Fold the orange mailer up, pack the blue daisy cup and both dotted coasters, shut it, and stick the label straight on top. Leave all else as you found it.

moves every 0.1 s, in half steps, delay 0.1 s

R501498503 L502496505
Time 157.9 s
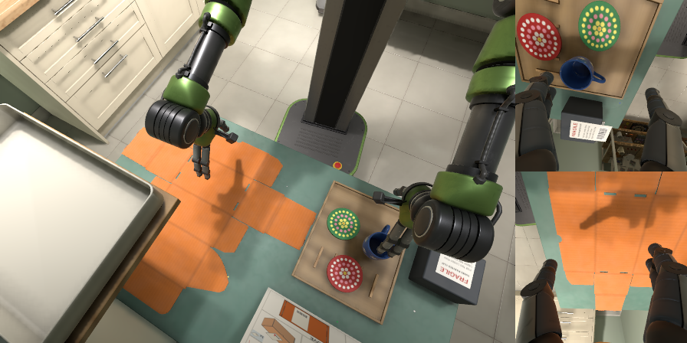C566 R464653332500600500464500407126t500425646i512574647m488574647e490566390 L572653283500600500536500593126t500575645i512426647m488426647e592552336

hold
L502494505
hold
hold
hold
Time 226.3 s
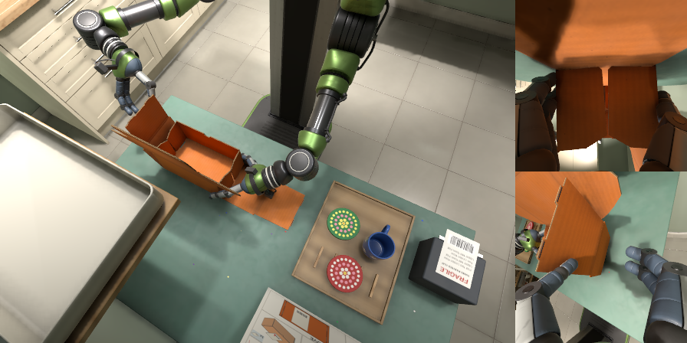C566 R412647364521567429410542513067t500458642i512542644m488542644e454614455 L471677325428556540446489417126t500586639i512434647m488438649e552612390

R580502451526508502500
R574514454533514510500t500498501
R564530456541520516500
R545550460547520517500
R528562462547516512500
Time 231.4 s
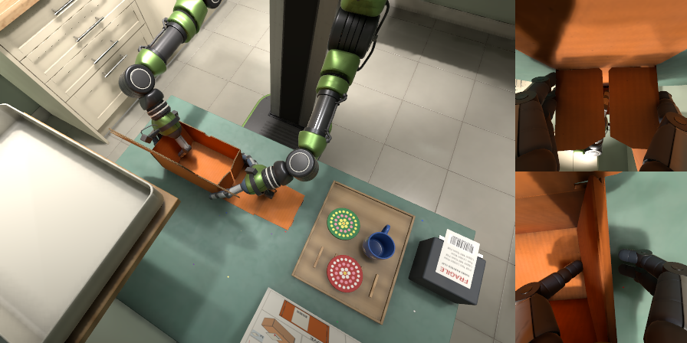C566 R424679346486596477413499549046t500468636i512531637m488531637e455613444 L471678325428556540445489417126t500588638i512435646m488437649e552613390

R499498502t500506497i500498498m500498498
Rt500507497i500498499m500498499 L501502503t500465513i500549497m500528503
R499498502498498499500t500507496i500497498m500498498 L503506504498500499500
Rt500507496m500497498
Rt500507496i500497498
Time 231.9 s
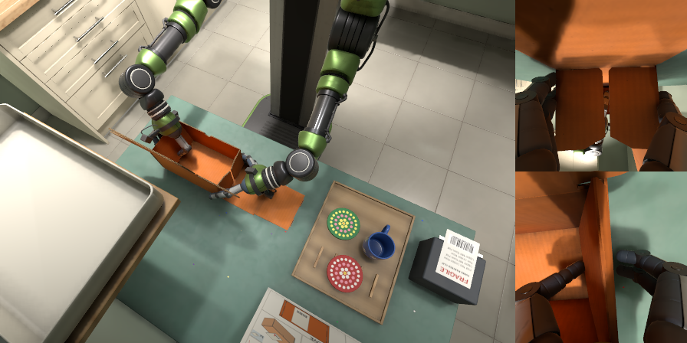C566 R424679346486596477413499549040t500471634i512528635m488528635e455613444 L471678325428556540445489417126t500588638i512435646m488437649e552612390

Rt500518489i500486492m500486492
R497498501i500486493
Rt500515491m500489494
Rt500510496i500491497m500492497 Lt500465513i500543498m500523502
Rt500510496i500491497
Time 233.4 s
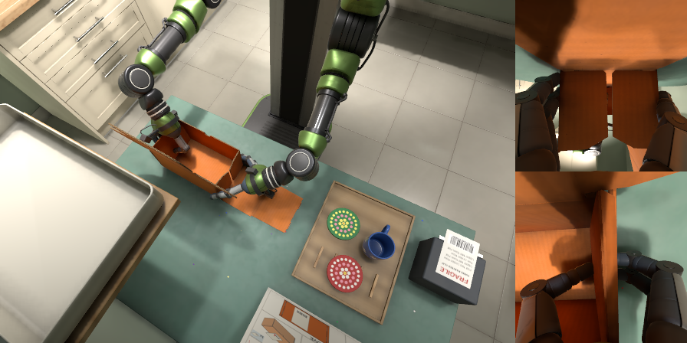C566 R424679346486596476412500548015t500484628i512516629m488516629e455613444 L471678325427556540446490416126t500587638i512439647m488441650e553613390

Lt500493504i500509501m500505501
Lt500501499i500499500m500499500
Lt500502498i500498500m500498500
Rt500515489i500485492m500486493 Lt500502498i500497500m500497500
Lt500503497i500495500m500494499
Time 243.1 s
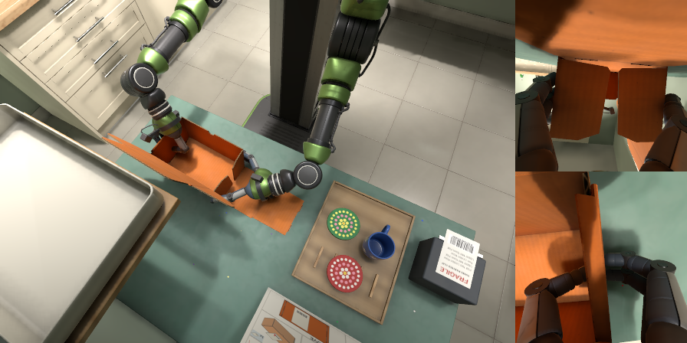C566 R424678347483596479415496553004t500490626i512510629m488510628e456613445 L471675325419535547449500414126t500595632i512435647m488434647e551611383

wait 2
R500508500t500513492i500488494m500489495
R499518502t500509495i500491496m500492497
R499524502t500505497i500494497m500494498
R501528503t500503499i500495498m500496499
R501534503t500502500i500496499m500497500
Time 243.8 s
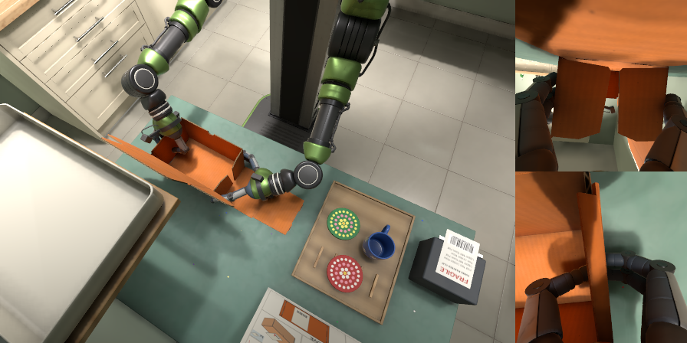C566 R423679346482596478415497553004t500489626i512510629m488510628e455613445 L471675326419534547449499414126t500596632i512435647m488434647e551611383

R500538504t500502500i500497500
R500538504t500501500i500498500m500498500
Rt500501500
Ri500498500m500498500 Lm500501500
Rt500500501m500498500 Lt500498501
hold
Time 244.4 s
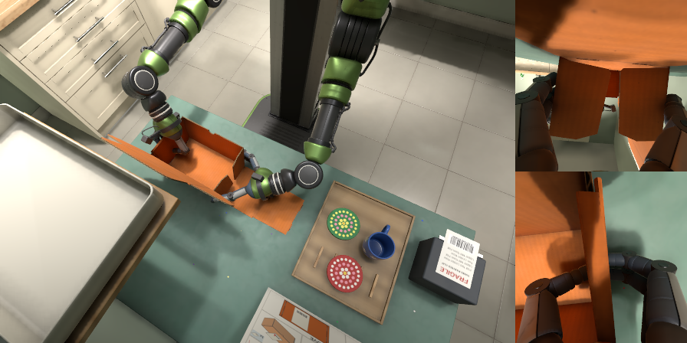C566 R424680346483596479415497553005t500489627i512511629m488511629e455613444 L471675326419534548449499414126t500596632i512435647m488434647e551610382

Ri500498500
hold
R500532504m500499500 Lm500499500
R500522504i500499500
R500508504497498501500t500499500i500501500m500501500
R500496504t500498500i500502500m500502500 L499502502
R499486502t500498500 L500500504m500501500
R499484502 Lm500503500
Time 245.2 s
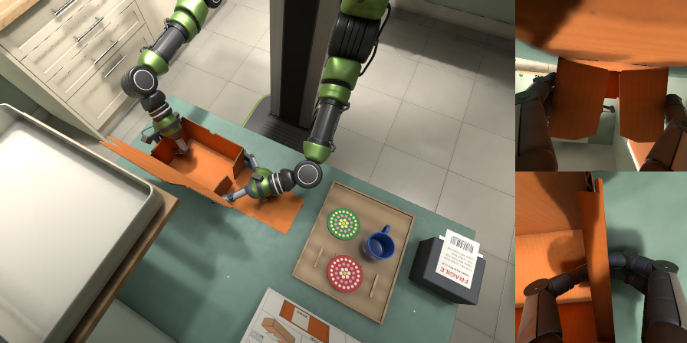C566 R424679346484596479415497552010t500487628i512513630m488513630e455613444 L471675326419535547450500413126t500596632i512435647m488433646e551611383

Lm500505501
Rt500500499 Lm500505501
Lm500506502
Lm500506503
hold
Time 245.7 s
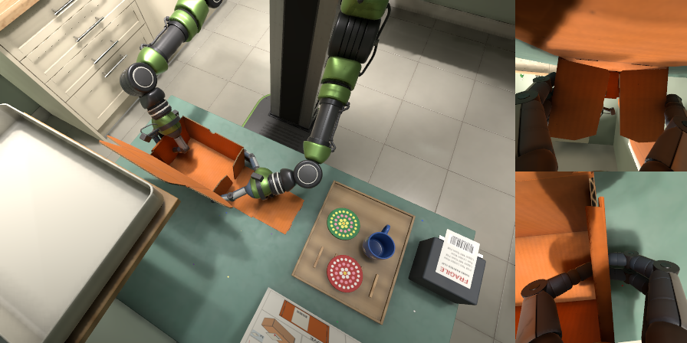C566 R424678346483596478415497552012t500485628i512514630m488514630e456613445 L471675326419535547449500414126t500596632i512435647m488434646e551611384

R501500503
hold
R500502504
Rt500501500
hold
Rt500502500
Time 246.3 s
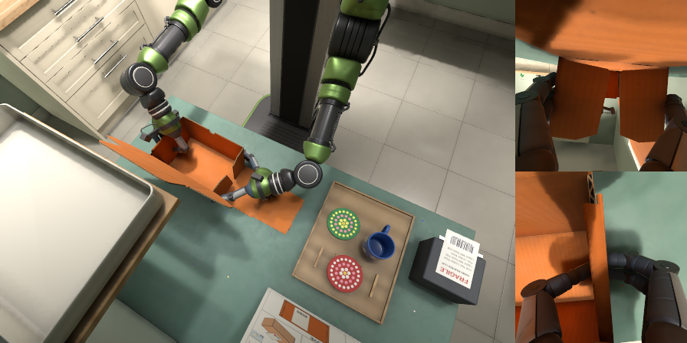C566 R423678347483596478415497552012t500485628i512514630m488514630e456613445 L471675326419535548449500414126t500596632i512435647m488434647e551611384

hold
Rt500501499
Rt500501499 Li500504499m500505499
hold
Lm500504499
Li500503500
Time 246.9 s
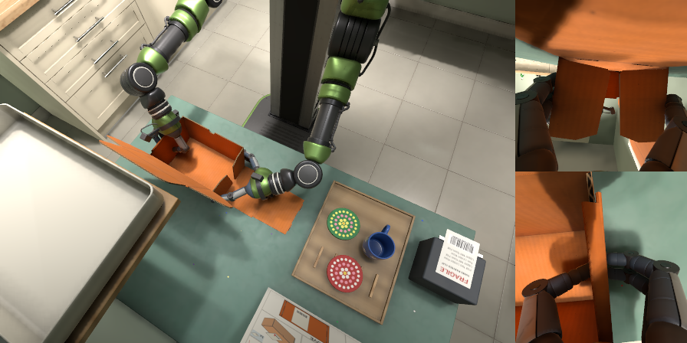C566 R423678347483596478415497552010t500486627i512514630m488514630e456613445 L471675326419535548449500414126t500596632i512437646m488435646e551611384

Li500505501m500504500
Li500507501
Rt500499500
Rt500499500
hold
Rt500501500 Li500502501m500504500
Li500503501
Li500504502
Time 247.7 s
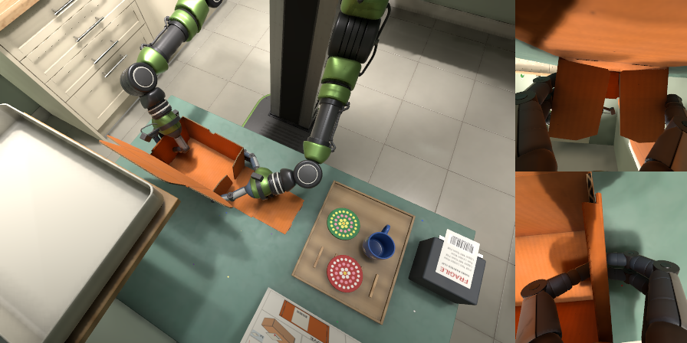C566 R423678347483596478415497552011t500485628i512514630m488514630e456613445 L471675326419535547449500414126t500596631i512438646m488435645e551611384

Li500506502m500504500
Li500507501m500504499
Rt500498500i500503500m500503500 Li500508501
Rt500497500
hold
Rt500498500
hold
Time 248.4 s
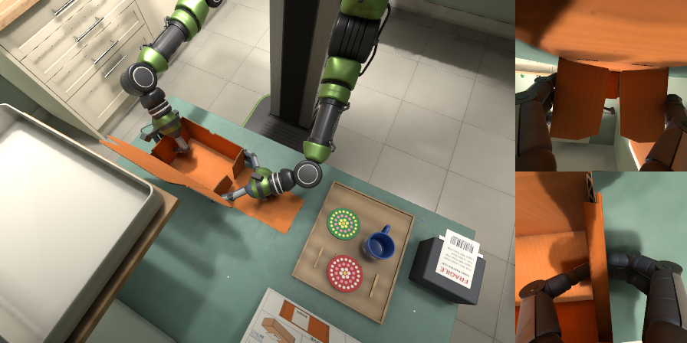C566 R423678347483596478415497552016t500483628i512516630m488516630e456613445 L471675326419535548449500414126t500596631i512439647m488436643e551611384

hold
hold
Rt500501500
hold
hold
Rt500501500
hold
R500498500t500501500
hold
Rt500501500
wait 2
Li500503500m500509505
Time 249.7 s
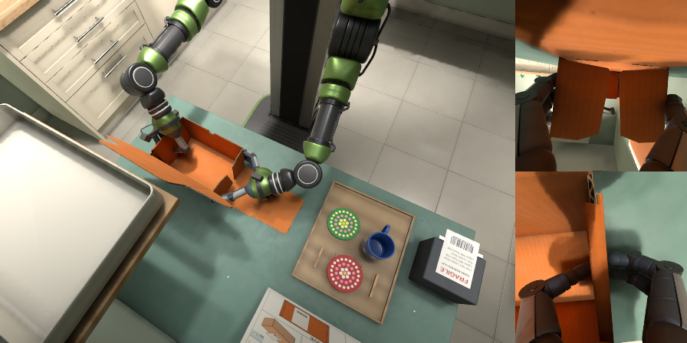C566 R424678347483596478415497552017t500483628i512516630m488517630e456613445 L471675326419535548449500414126t500596631i512439647m488436643e551611384

Li500505499
Li500507499m500508505
Li500508500m500512505
Li500509501m500517504
Rt500501499 Li500510502m500520502
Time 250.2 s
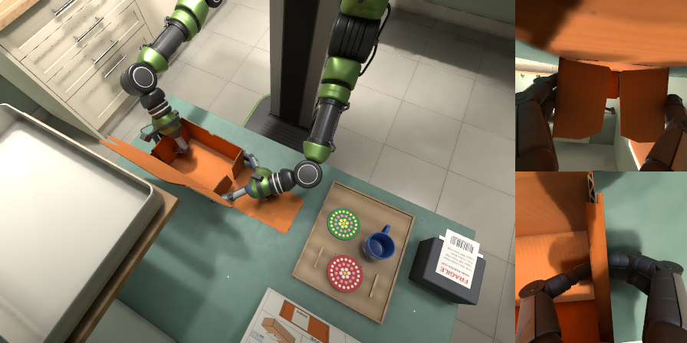C566 R423678347483596478415497552017t500483628i512516630m488517630e456613445 L471675326419535548449500414126t500596631i512440646m488439648e551611384

hold
hold
Li500495500m500496497
Li500492499m500492494
Li500490499m500492495
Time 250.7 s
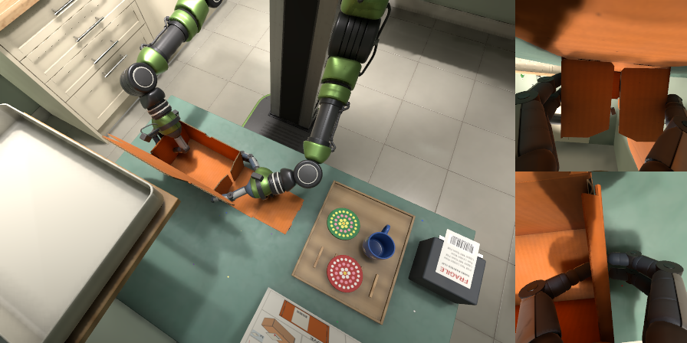C566 R423678347483596478415497552016t500483627i512516630m488517630e456613445 L471675326419535547449500414126t500596631i512442647m488443648e551611384

Li500497500m500494495
Li500502500m500500498
Li500505500m500508502
Lt500499500m500511504
Lt500498502i500502501m500512505
Lt500493505i500507502m500515504
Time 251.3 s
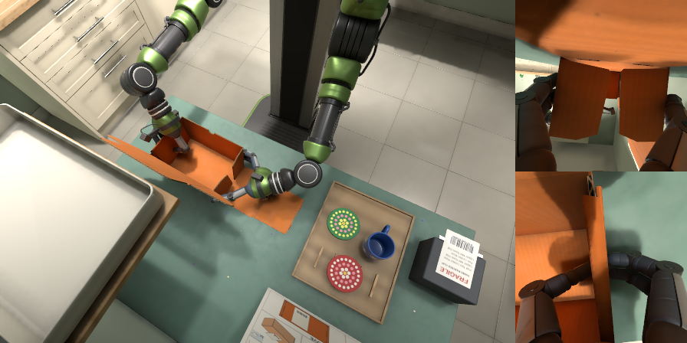C566 R423678347483596478415497552016t500483627i512516630m488517630e456613445 L471675326419535547449500414126t500596632i512439646m488437643e551611384

Lt500487508i500512502m500518503
Rt500500501 Lt500484509i500512502m500518502
Li500510501m500514501
Lt500488506i500511500m500514500
hold
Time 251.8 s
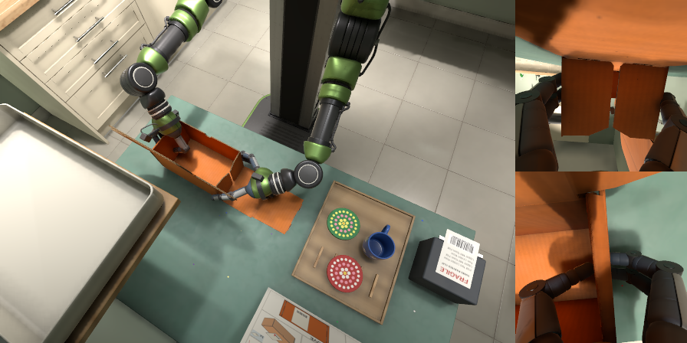C566 R424678347483596478415497552016t500483628i512516630m488517630e456613445 L471675326419534547450500414126t500590635i512444647m488445646e551611384

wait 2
Lt500500501i500495500m500494500
Rt500500499 Lt500500501i500494499
Lt500499500i500493499m500493499
Li500493499m500494499
Lt500498501i500496500m500497500
Li500499501m500501502
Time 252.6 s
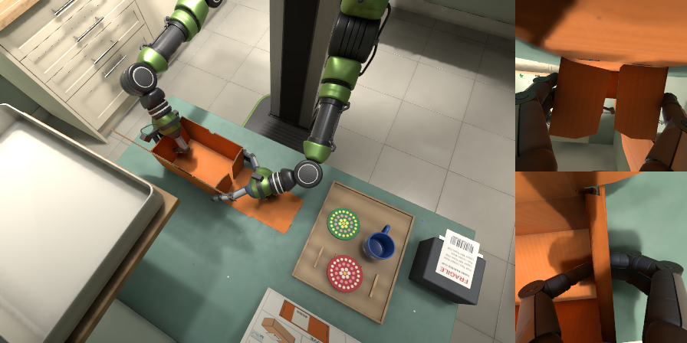C566 R423678347483596478415497552017t500483628i512516630m488517630e456613445 L471675326419535547450500414126t500592634i512436647m488434645e551611384

Li500502501m500504502
Rt500501500 Li500503501m500504501
Lm500505500
hold
Lm500506501
Lm500508501
Lm500510502
Lt500501500i500501499m500502501
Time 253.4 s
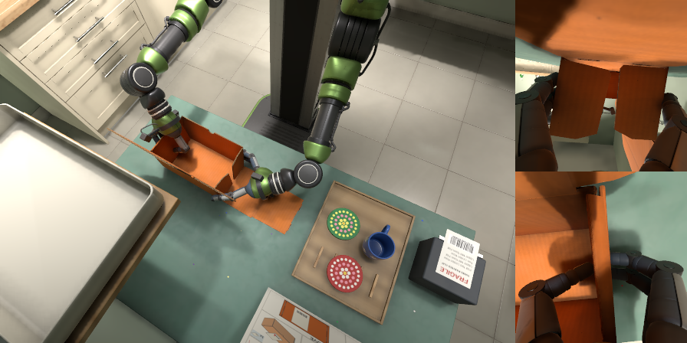C566 R424678347483596478415497552017t500483628i512516630m488517630e456613445 L471675326419535547450500414126t500592634i512437648m488436646e551611384

Li500509499
Lt500497502i500499500m500504501
Lt500490506i500502501m500510502
Lt500484508i500507502m500514502
Lt500484508i500510502m500516502
